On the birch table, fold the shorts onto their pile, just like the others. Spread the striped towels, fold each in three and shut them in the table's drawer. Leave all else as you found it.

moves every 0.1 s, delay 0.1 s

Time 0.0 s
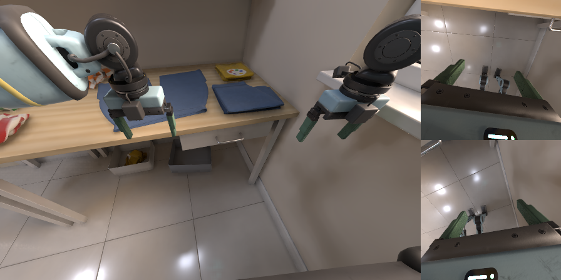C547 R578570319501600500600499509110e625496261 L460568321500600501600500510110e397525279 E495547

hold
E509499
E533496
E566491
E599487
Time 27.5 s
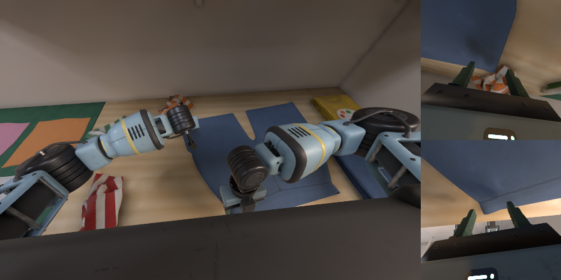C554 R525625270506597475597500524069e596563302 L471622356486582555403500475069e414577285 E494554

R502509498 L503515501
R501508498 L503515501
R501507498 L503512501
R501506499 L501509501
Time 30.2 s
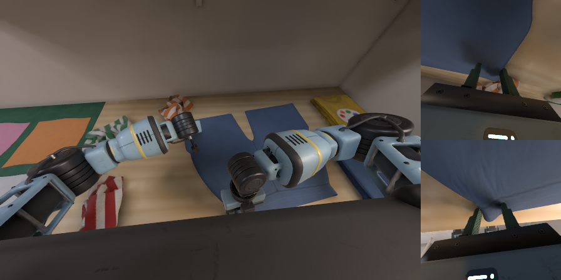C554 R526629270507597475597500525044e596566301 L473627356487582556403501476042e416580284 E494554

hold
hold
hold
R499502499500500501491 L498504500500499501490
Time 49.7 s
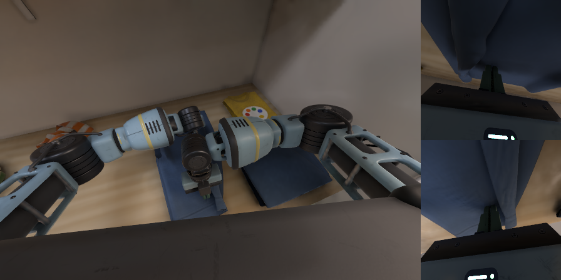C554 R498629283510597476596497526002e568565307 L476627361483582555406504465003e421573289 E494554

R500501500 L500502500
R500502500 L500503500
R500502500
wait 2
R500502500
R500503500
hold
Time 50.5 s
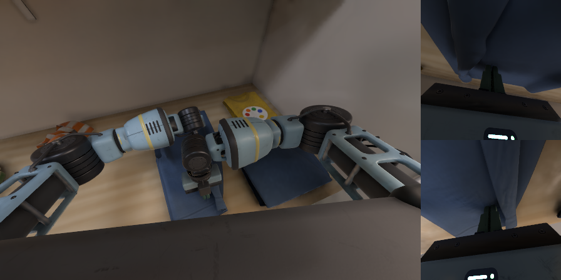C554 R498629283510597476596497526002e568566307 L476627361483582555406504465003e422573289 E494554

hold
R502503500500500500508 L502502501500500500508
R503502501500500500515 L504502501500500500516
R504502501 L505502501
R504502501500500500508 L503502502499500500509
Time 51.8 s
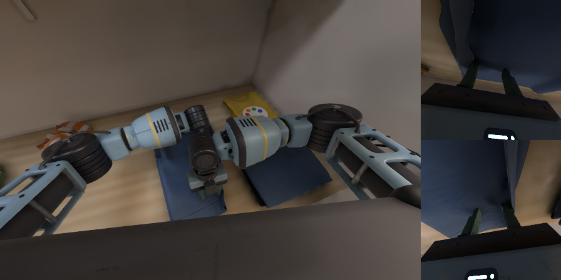C554 R503629284509597476597497526047e573564307 L480627363483582555406503466052e426573290 E494554

R505502502 L505502502
R505502501500500500507 L504502502500500499508
R505502501 L504502502
R505502501500500499507 L503502502500499500508
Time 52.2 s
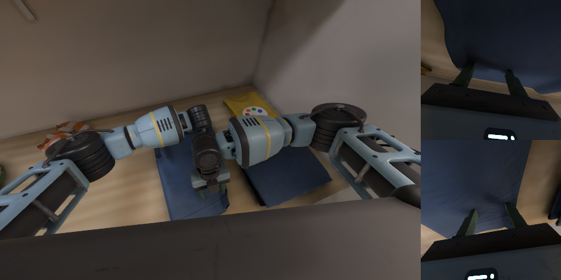C554 R504629285509597476597497526062e575564307 L482627364483582555406503466068e428572291 E494554

R505502502 L504502502
R505502502500500499508 L504503502499500500508
R505502502 L505502502
R504502501 L503502502500500499500
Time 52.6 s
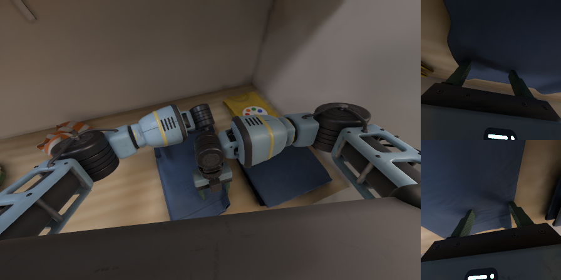C554 R506629285509597476596497526077e576564307 L484627365482582555406502466084e431572292 E494554

R503502501 L503502501
hold
hold
hold
B496501500
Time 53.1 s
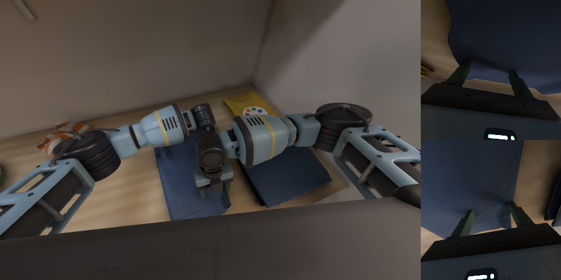C554 R507629285509597476596497526077e577564307 L485627365482582555406503465084e432572292 E494554

B484502500
R502502499 B469503500
R502502495500500499500 B456504500
B450505500
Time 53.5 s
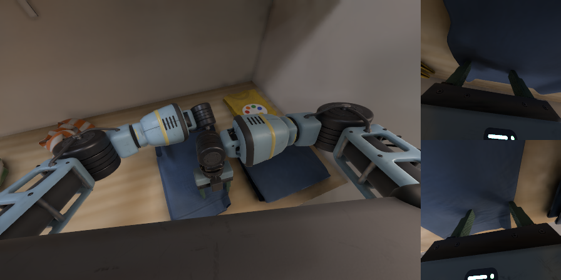C555 R507629285509597476597497526076e577563306 L485627365482582555406503466084e432571290 E494554

B451505500
B460504500
B475502500
B491501500
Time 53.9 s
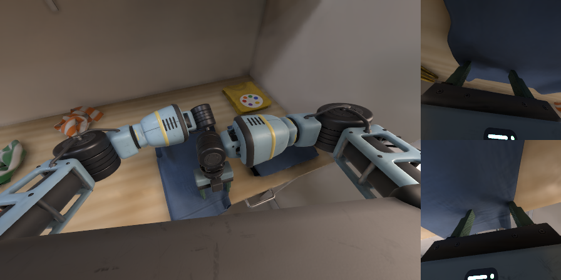C554 R507629286509597477597497526076e578564308 L485626365483581555406503466084e432572292 E494554

hold
hold
hold
hold
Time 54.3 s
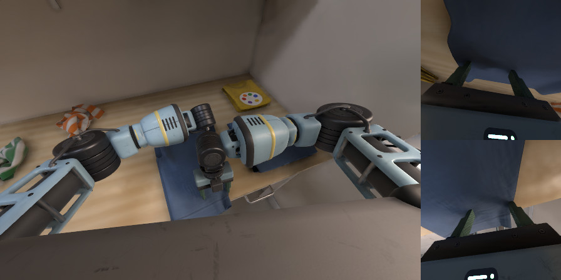C554 R507629285509597476596497526077e577564307 L485627364483582555406503466084e432572291 E494554

hold
R500500501500500500500 L500501501500500500500
hold
hold
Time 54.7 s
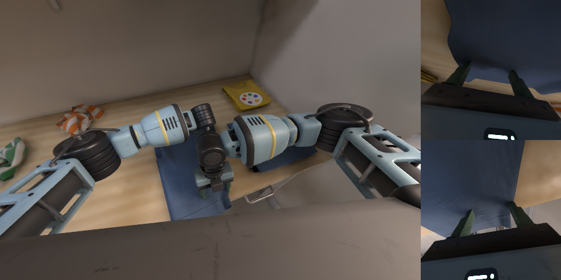C554 R507629285509597476596498526076e578564307 L485627365482582555406503465084e432572292 E494554

R500495500 L500493500500500500497
R500488500 L500485500500500500497
R500481500 L500477501500500499497
R501477499 L500472500
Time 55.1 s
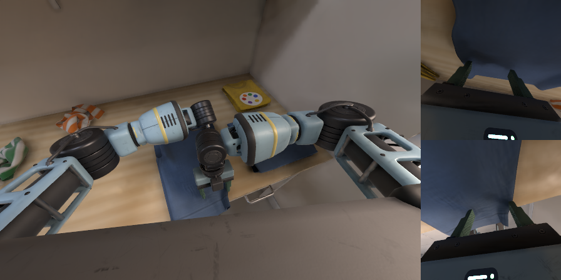C554 R507624285509597476596498526077e578561307 L485621364482582555406503465078e431569292 E494554

R501475500 L500469500
R500476500 L499470500
R500479500 L499475501
R500485499 L500482501
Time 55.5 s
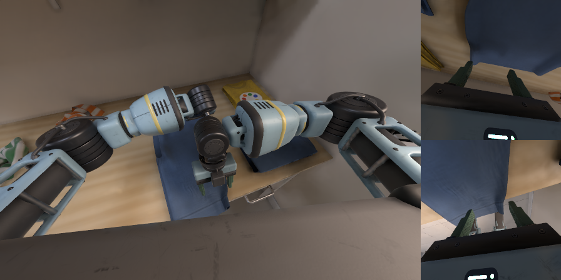C554 R507614285509597476597498526077e578556309 L485608365483582555406504465078e429563294 E494554

R500492500 L500491500
hold
hold
hold
hold
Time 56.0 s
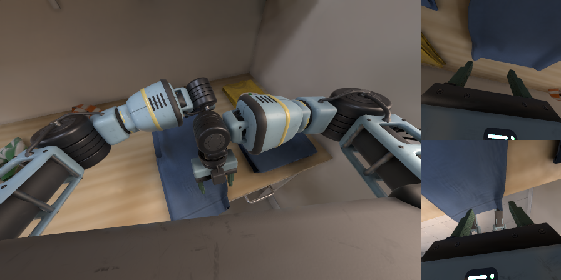C554 R507612285509597476597498526077e578555309 L485605365483582555406503465078e429562294 E494554

B497499503
B488495510
B474489521
B461484531
B452480538
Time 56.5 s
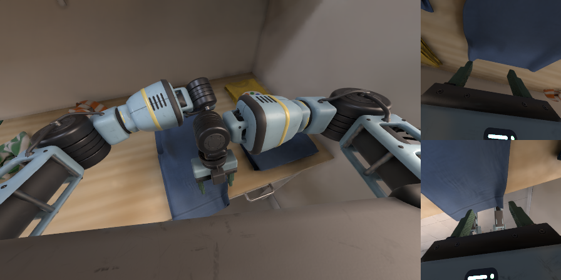C555 R507612285509597475597497526077e578555306 L485606364483582554406503465078e430562290 E494554

B448478542
B447477543
B449478541
L501500500 B456481536
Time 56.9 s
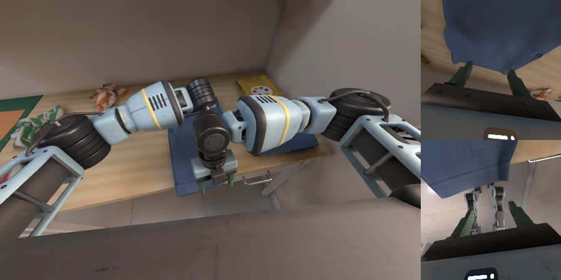C554 R507612285509597476597497526077e578555309 L485605365483582555406503465078e429562294 E494554

B465486529
B477491519
B490496508
hold
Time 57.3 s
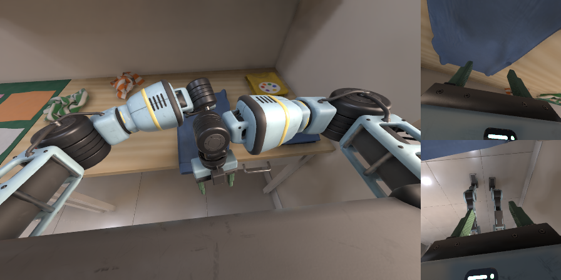C554 R507612286509597476597497526077e578555310 L485605365483582555406503465078e429563295 E494554

hold
hold
hold
hold
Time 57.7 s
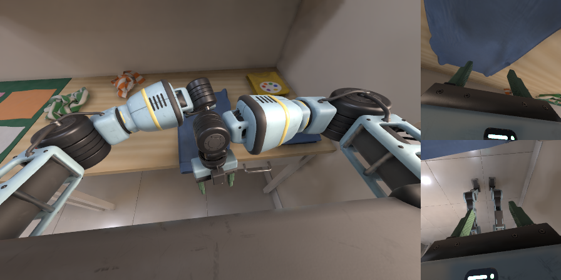C554 R507612285509597476597498526077e578555308 L485606364483582555406503465078e430562294 E494554

hold
hold
R502501501502497500500
R503503501505493499500
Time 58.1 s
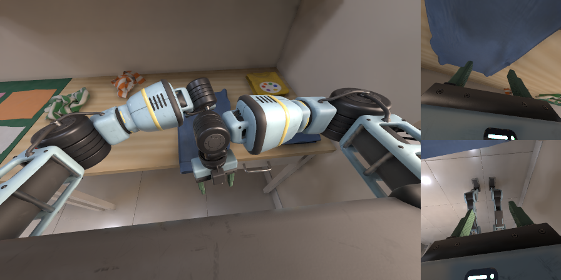C554 R507612285509597476597498526077e578555309 L485605365483582555406503465078e429562294 E494554

R505505502508490498500
R506505503510488498500
R506506504511487499500
R506506504511487499500
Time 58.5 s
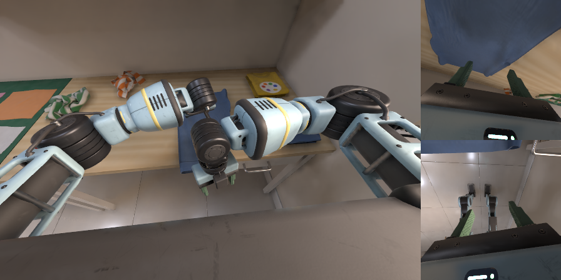C554 R509614286514599491591491541077e576553309 L485605365483582555406503465078e429562294 E494554

R506506504510487498500
R506505504510487498500
R506505505510487498500
R506505505510487498500
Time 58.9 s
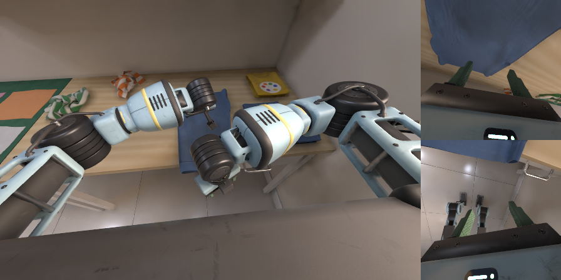C554 R512616288516598507582483555077e575552310 L485605365483582555406503465078e429562294 E494554

R505506505511487498500
R505505505511487499500
R505505504510487499500e496494501
R505505505510488498500e494494501
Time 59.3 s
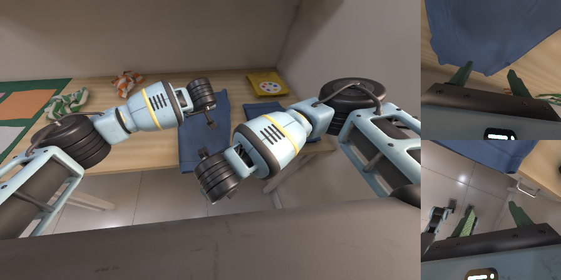C554 R514618290515595527569471566077e573550310 L485605365483582555406503465078e429562294 E494554

R504505505510488498500e494496501
R504505505511487498500
R505505505511487498500
R505504505510487498500
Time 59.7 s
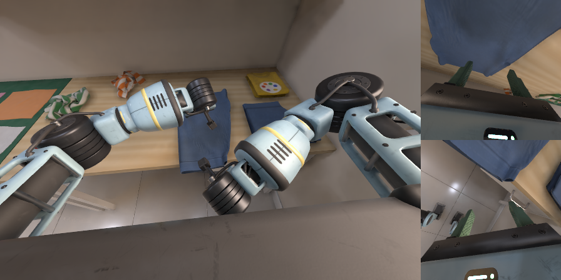C554 R516621292511589544554458573077e570548311 L485605364483582555406503465078e429562294 E494554

R504504505510487498500
R504505505510487498500
R504505506510487498500
R504504507510487499500
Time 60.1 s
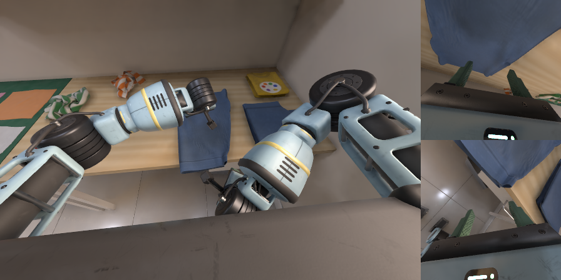C554 R518623295501580560536443574077e568548311 L485605365483582555406503465078e429562294 E494554

R504504508510487499500e494496499
R504505509511487498500
R503505510511487498500
R503504510510488498500e504503500
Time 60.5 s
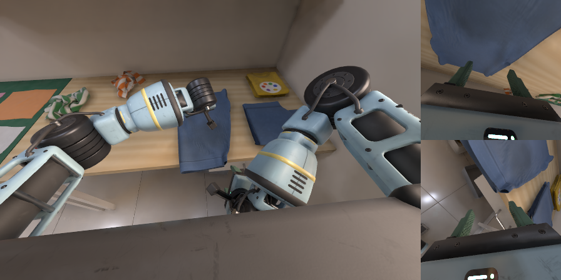C554 R520625298491570571521432570077e566546311 L485605365483582555406503465078e429562294 E494554

R503504510510488498500e511507500
R504505511510487499500e515509498
R503505511510487499500e529515496
R503505510510488498500e540522493
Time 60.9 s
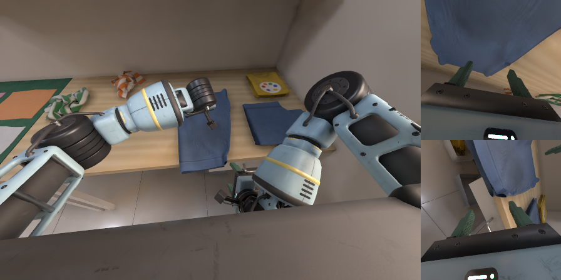C554 R521627303476557578505420560077e574551310 L485606365483582555406503465078e429562294 E494554

R504504509509490498500e537520491
R502503507506492499500e528512492
R501500504503495500500e515504495
R500500501
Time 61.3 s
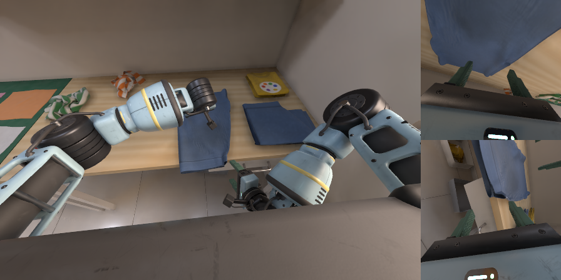C554 R522629307467549580495414551077e585557307 L485605365483582555406503465078e429562294 E494554

hold
hold
L493499495
L485497490
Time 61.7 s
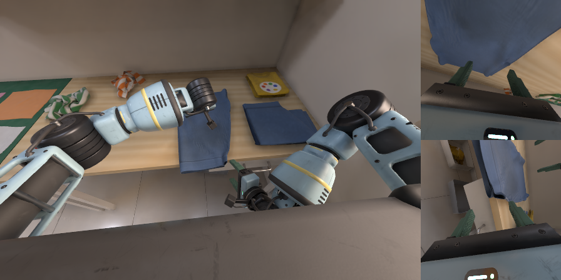C554 R523629307465549580495414550077e586556307 L485605364483582555406503465078e429562294 E494554

L477495485
L472495481
L470495479
L469494479
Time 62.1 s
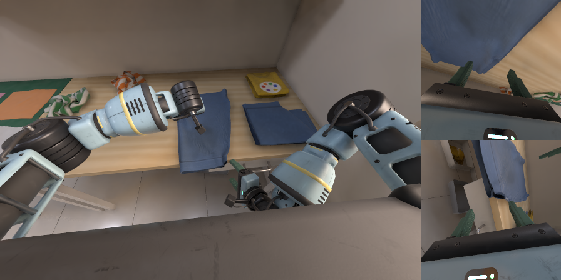C554 R523629307465549580495414550077e586556307 L474603357483582555406504465078e418563292 E494554

L470494480
L471495481
L476496484
L482497488
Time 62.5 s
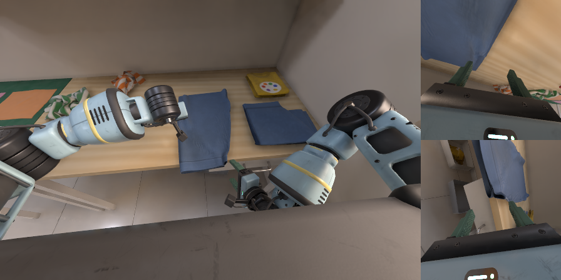C554 R523629307465549580495414550077e586556307 L462601348483582555406504465078e403563286 E494554

L490498494
hold
L500500500
hold
hold
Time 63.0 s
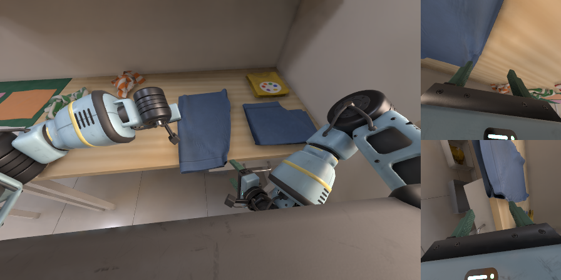C554 R523629307465549580495414550077e586556307 L458600346483582555406503465078e398562283 E494554

L501501500
L503503498499502499500
L506507496498504498500e498499499
L509509494496506496500e497499498
L513511491495508495500e497502497
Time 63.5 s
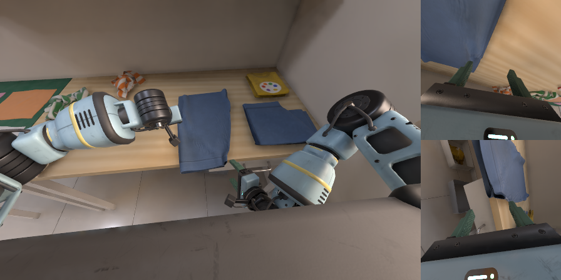C554 R523629307465549580495414550077e586556307 L460602344487584553405505469078e398562283 E494554

L516514488495509494500e496505496
L519517485494510492500e495506495
L523517481493512490500e494506494
L525517477493514489500e494505494
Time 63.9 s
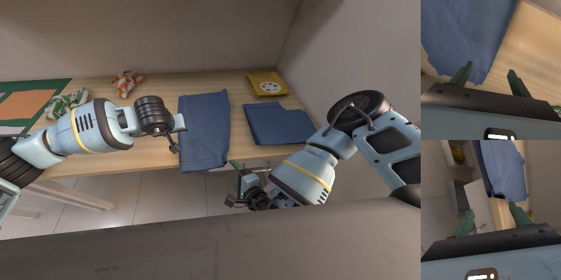C554 R523629307465549580495414550077e586557307 L468609339503588547402513483078e396564281 E494554

L527516474492514487500e493507493
L530514470492514485500e493508492
L531511467492514483500e492508490
L531507466492514481500e491508489
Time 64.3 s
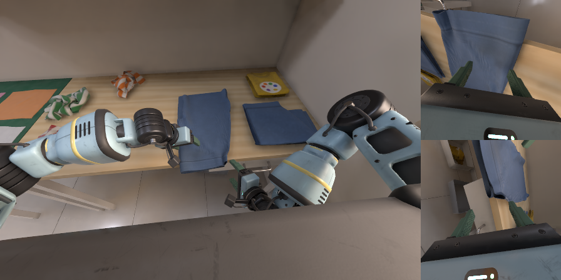C554 R523629307465549580495414550077e586556307 L480615327531589533405532501078e394567278 E494554

L532503463492513479500e491509489
L531498463492511477500e491509489
L530492464493509476500e491509488
L527486467493506475500e491509487
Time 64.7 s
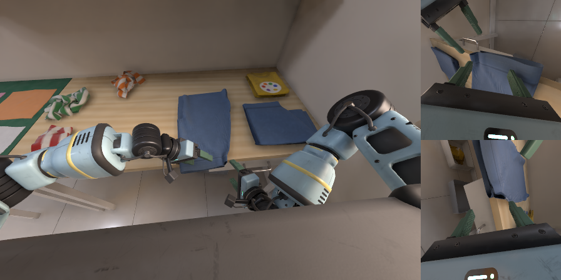C554 R523628307465549580495414550077e586556307 L496615309567574512425565512078e389572272 E494554

L525481469493503474500e491508486
L520478475494500474500e490508485
L516475481495497473500e490508485
L510474487495493474500e490508484
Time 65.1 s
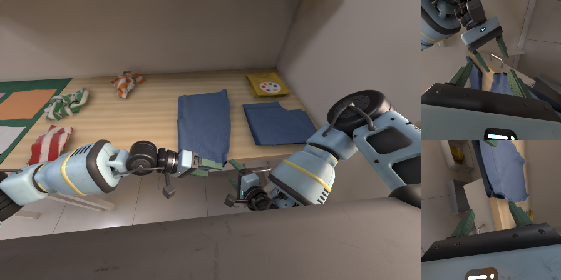C554 R523629307465549580495414550077e586556307 L505608298588547506453588507078e386575268 E494554

L505474494495490476500e491507484
L499476501495487478500e491506484
L493481507494483481500e491507484
L487486512494481484500
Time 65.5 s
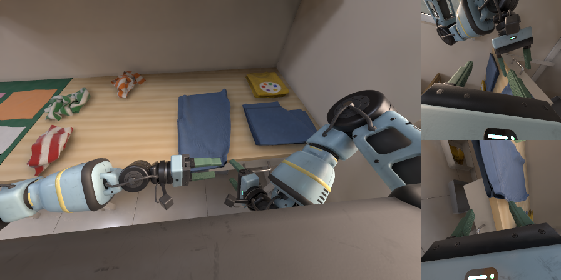C554 R523629307465549580495414550077e586556307 L506597296597515520486599495078e382577261 E494554

L482491515494479487500e492506484
L478497517493477490500e492502486
L473505518492477493500
L470512516492477496500
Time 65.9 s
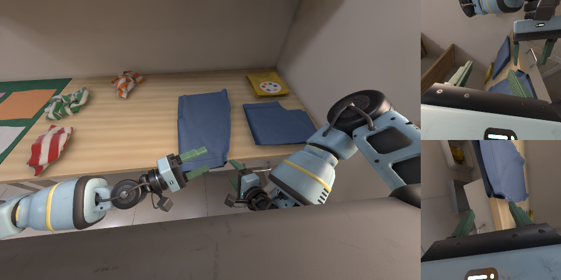C554 R523629307465549580495414550077e586557307 L497594303587501550508598484078e378580254 E494554

L467517513492477500500
L466520510491478503500
L465524507490479504500
L465526503490480506500
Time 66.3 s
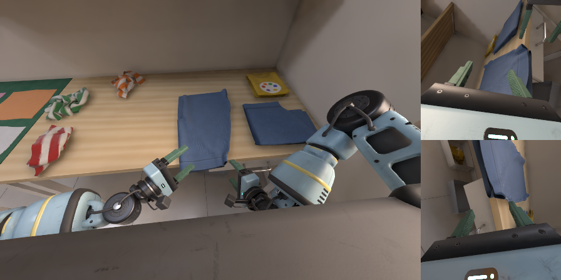C554 R523629307465549580495414550077e586557307 L482602308565510575514596475078e375580248 E494554

L466526499490482507500
L468526496490484508500
L470524494491486509500
L473523492491488508500
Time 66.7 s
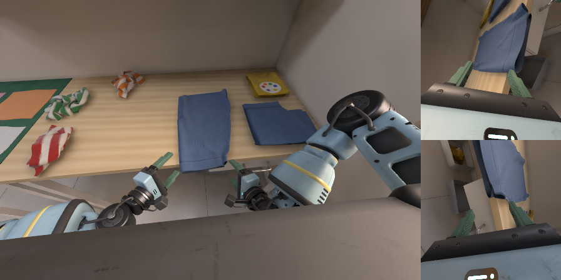C554 R523629307465549580495414550077e586557307 L468613307541528587512593464078e373580243 E494554

L475520490491489508500
L478517490492491507500
L482514491494493506500
L486511492495495505500
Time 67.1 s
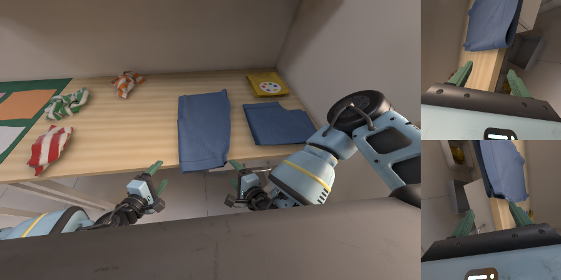C554 R523629307465549580495414550077e586557307 L457622303524543587508589455078e371580239 E494554

L490509494496496504500
L493505496497498503500
L497502498
hold
